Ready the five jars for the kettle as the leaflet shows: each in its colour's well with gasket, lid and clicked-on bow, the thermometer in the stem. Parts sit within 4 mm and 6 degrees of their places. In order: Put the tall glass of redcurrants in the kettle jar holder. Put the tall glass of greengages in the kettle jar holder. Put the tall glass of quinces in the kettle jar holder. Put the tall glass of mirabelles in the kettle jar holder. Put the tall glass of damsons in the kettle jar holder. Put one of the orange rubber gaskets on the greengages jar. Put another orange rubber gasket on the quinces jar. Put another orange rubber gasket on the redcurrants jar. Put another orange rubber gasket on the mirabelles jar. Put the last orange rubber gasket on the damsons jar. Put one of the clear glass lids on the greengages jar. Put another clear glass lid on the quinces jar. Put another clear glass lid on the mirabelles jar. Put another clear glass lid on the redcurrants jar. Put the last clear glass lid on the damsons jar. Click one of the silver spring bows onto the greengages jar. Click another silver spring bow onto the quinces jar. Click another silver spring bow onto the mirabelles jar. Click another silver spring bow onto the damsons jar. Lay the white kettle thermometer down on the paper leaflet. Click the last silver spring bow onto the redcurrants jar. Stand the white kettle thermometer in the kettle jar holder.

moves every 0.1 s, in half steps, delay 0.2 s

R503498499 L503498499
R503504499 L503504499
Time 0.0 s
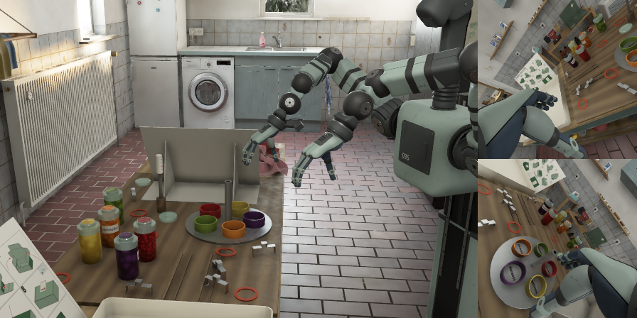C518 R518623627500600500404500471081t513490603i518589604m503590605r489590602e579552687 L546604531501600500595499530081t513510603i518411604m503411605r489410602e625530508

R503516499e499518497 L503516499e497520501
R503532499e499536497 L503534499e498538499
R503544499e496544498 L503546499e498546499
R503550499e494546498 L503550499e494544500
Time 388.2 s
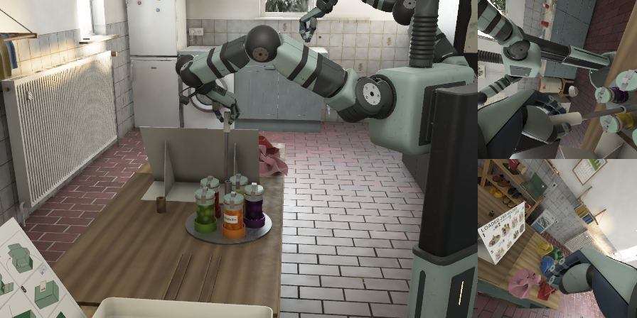C518 R563536720500600500409500541000t513535604i520542605m505542606r492535551e637510674 L491589617509590543402501520014t512475604i520449605m505447605r491464547e516527565

hold
hold
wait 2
L505504498503500499500
L506510496505500498500
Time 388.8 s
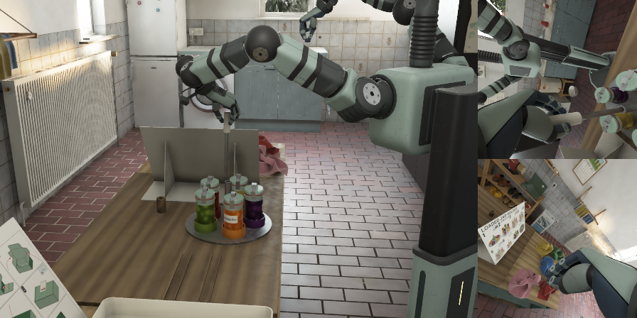C518 R563536720500600500409500541000t513535604i520542605m505542606r492535551e637510674 L491589617509590543402501520014t512475604i520449605m505447605r491464547e516527566

L507512494506500496500
L509512495506500496500
L508512497
L505514498t502486496
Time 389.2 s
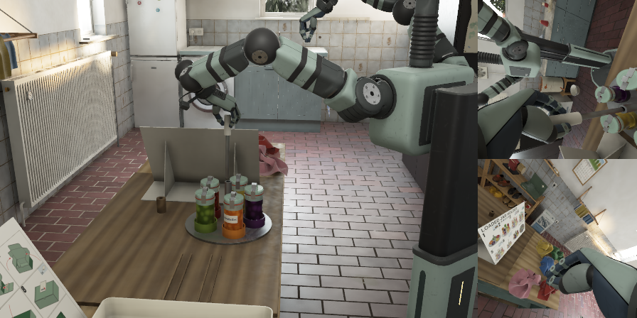C518 R563536720500600500409500541000t513535604i520542605m505542606r492535551e637510674 L492592616512588547402503519014t512475604i520449605m505447605r491464547e515529564

L504512500
L504508500
L504504500
L505502498
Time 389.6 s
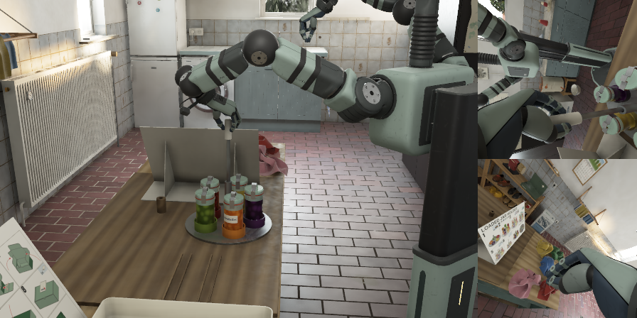C518 R563536720500600500409500541000t513535604i520542605m505542606r492535551e637510674 L492595616512587547402503519014t512475604i520449605m505447605r491464547e515529565

hold
hold
L504498500
hold
L503500499
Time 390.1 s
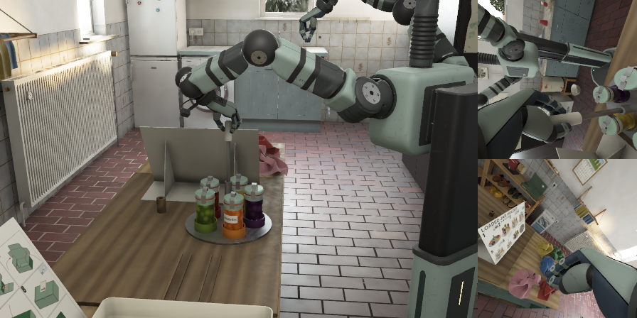C518 R563536720500600500409500541000t513535604i520542605m505542606r492535551e637510674 L492595616512587547402503519014t512475604i520449605m505447605r491464547e515529566

L503510499
L504524500
L504544500
L504558500
L504562500
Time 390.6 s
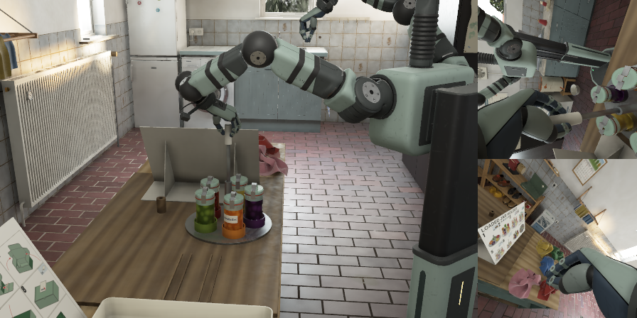C518 R563536720500600500409500541000t513535604i520542605m505542606r492535551e637510674 L492601616512587547402503519014t512475604i520449605m505447605r491464547e513531569

L504560500t502485495i498508497
L503554497t502486495i498507497
L503550497t502485495i498508497
L504544500t502486495i499507497
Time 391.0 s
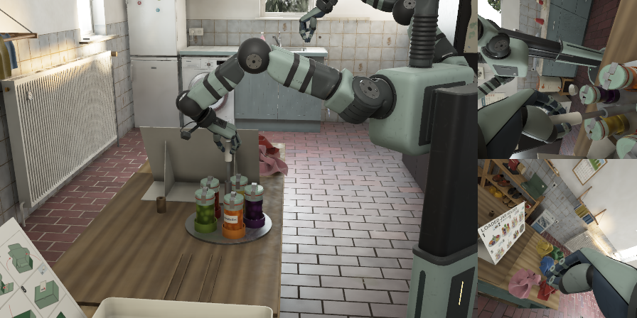C518 R563536720500600500409500541000t513535604i520542605m505542606r492535551e637510674 L492615616512587547402503519014t512475604i519449605m505447605r491464547e511536575

L504538500t502486496
L504532500
L504528500
L505522498
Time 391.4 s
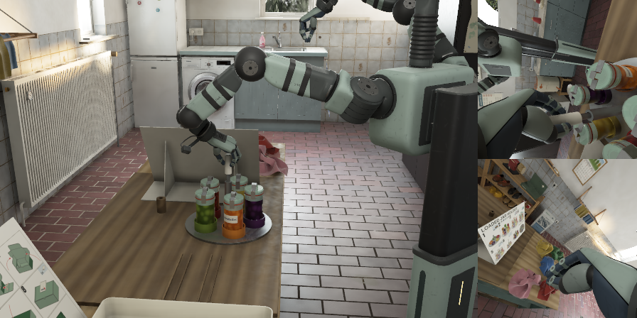C518 R563536720500600500409500541000t513535604i520542605m505542606r492535551e638510674 L492624616512587547402503519014t513475604i519449605m505447605r491464547e509542578

L505518498
L504512500
L504508500
hold
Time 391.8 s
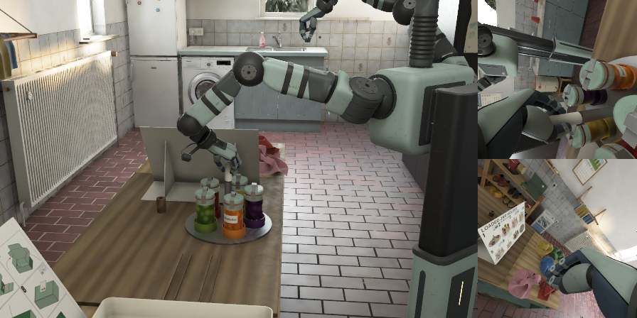C518 R563536720500600500409500541000t513535604i520542605m505542606r492535551e638510674 L492629616512588547402503519014t513475604i519449604m505447605r491464547e508544580

Lt502485495
Lt502482494i499508497m500508497
Lt502480493i499509497m500509496
Lt502484495i499507498m500507497
Lt501495499i499502499m500502499
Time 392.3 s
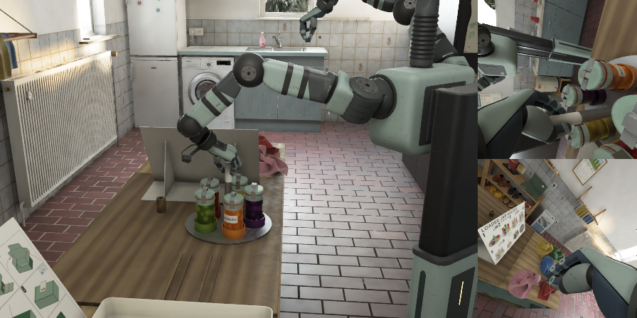C518 R563536720500600500409500541000t513535604i520542605m505542606r492535551e637510674 L492629616511587547402502519014t512475604i519450604m506448605r491464547e508545580

Lt500501500i499500500m499500500
Li500499500m500499500
Lt500501500i500499500m500499500
Lt500501500i500499500m500499500
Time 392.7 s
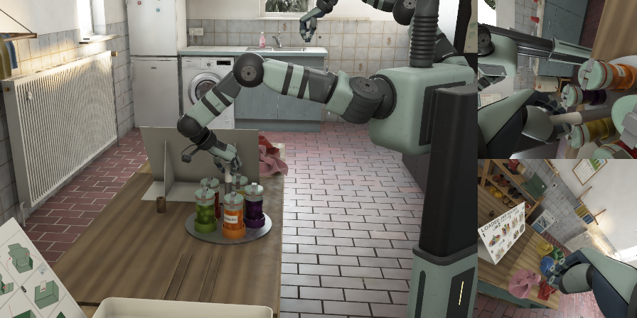C518 R563536720500600500409500541000t513535604i520542605m505542606r492535551e637510674 L492629616511588547402502519016t512476604i519449605m505447605r491464547e508545580

Lt500503500i500497500m500497500
Lt501507500i500492500m500493500r500501502
Lt501510500i500487500m500490500r501502505
Lt500511500i500486501m500488500r501502506
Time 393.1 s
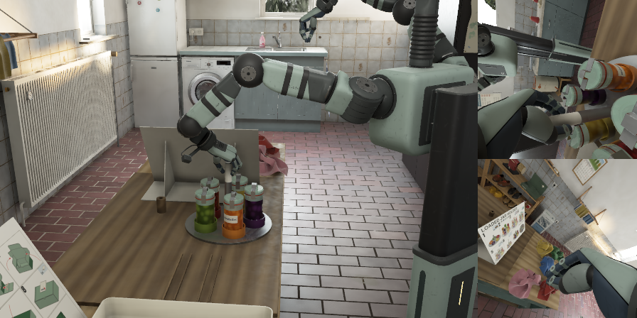C518 R563536720500600500409500541000t513535604i520542605m505542606r492535551e637510674 L492629616511588547402503519023t512480604i519445605m505443605r491464547e508545580

Lt500508500m500491500r500502506
Lt500505500r500501504
Li501498500
Lm500499500
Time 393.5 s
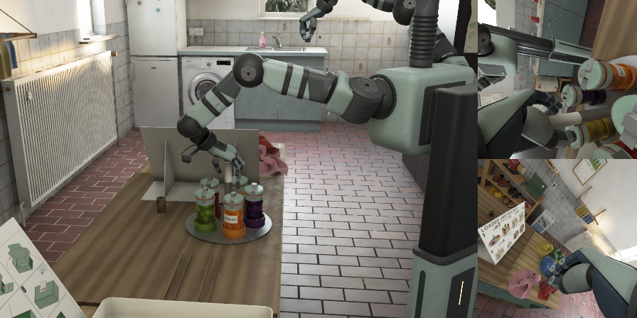C518 R563536720500600500409500541000t513535604i520542605m505542606r492535551e638510674 L492629616511588547402503519046t512490604i519431606m505431605r492466554e508545580

Lr500500501
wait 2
Rt500501499i500501500m500502499 L503488499
Rt500487501i501514502m501515501r500499502 L503474499
Rt500473501i501525502m500528501r500499504 L505456498
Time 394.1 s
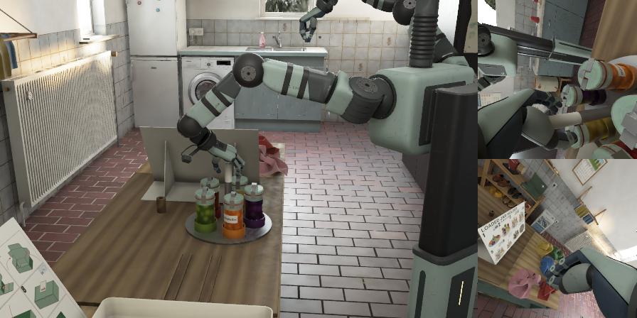C518 R563536720500600500409500541000t513535604i520542605m505542605r492535551e638510674 L492629616511588547402503519048t513491604i520430606m506430605r492467555e508544580

Rt500469500i501531500m500529500r500499504 L506442492
Ri499522499m499522499r500500503 L505444463
Ri499513498 L504456428
Ri499505499 L503470406
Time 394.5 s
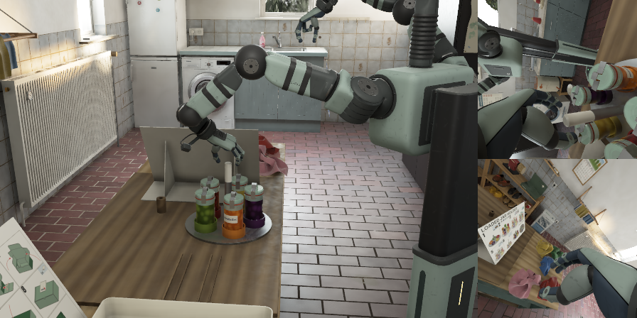C518 R563536720500600500409500541052t513507605i521571606m506572606r492534555e638510674 L492618613511588547402502519048t513491604i520430606m506430605r492467555e510537575

L501480399
L499486398500500500500e511492442
L501486399e512496440
L502488401e511506437
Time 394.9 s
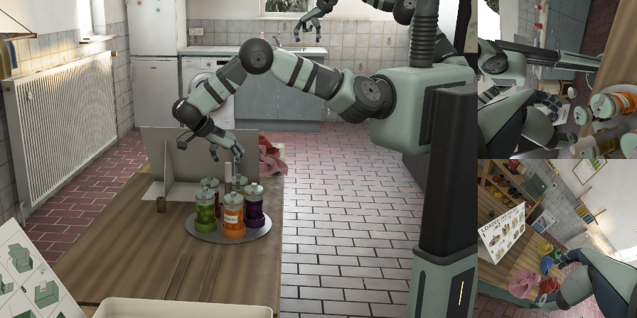C518 R563536720500600500409500541061t513503604i520576605m505576605r492534555e637510674 L491613591511587548402502519048t513491604i520430606m506430605r492467555e513533563

L501492405e514508441
L502498416
L503502432
L501508457
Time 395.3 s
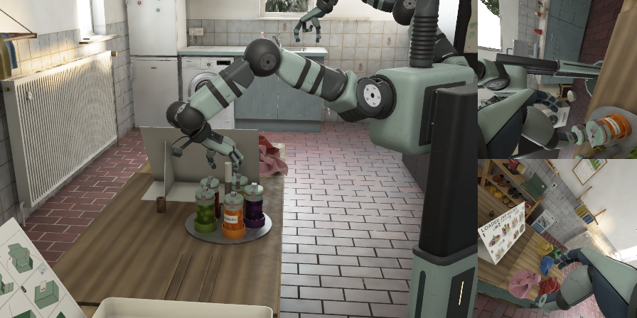C518 R563536720500600500409500541061t513503604i520576605m505576605r492534555e637510674 L491611571511587548402502519048t513491604i520430606m506430605r492467555e516534551

L502512479
L504508491
hold
hold
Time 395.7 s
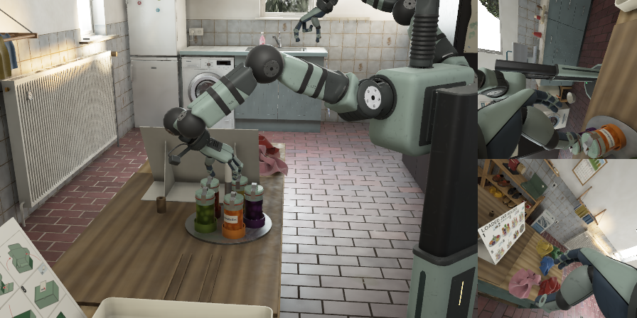C518 R563536720500600500409500541061t513503604i520576605m505576605r492534555e637511674 L491613565511587548402502519048t513491604i520430606m506430605r492467555e516537547

hold
hold
hold
hold
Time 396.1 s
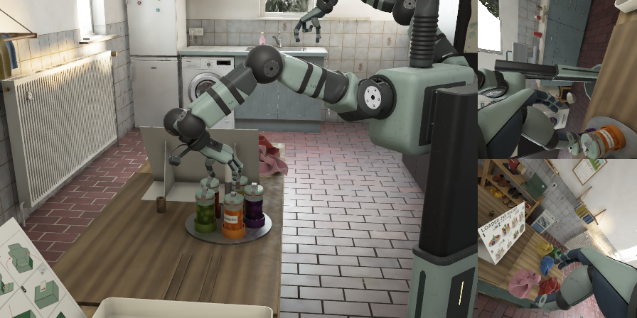C518 R563536720500600500409500541061t513503604i520576605m505576605r492534555e637510674 L491613564511587548402502519048t513491604i520430606m506430605r492467555e516537547

hold
hold
hold
hold
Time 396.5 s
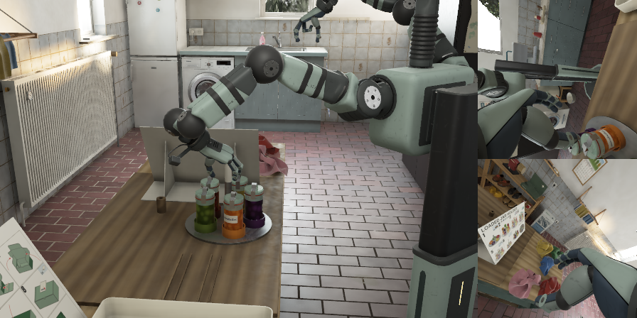C518 R563536720500600500409500541061t513503604i520576605m505576605r492534555e637510674 L491613565511587547402502519048t513491604i520430606m506430605r492467555e516537547

hold
hold
hold
hold
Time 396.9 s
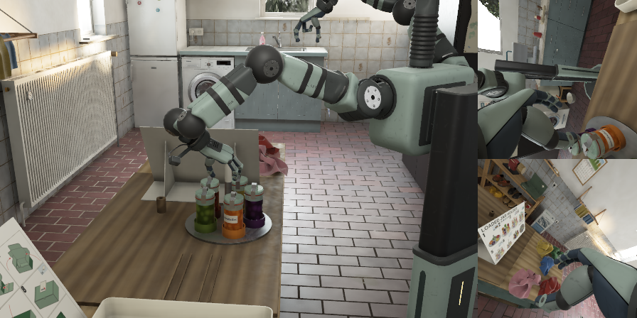C518 R563536720500600500409500541061t513503604i520576605m505576605r492534555e637510674 L491613564511587547402502519048t513491604i520430606m506430605r492467555e516537547

done
